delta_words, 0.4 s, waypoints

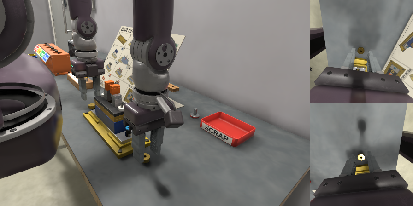R 0 279 342, 0 100 1, -79 0 -61, 36. L -211 265 616, 0 100 0, 79 0 62, 36. Base. Camera 317, 3 42 91, 100 -6 0

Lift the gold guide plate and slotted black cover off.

R left 5 up 59 away 8 tipaway 0 L right 40 up 42 near 49 tipaway 0 open 37 B500499500
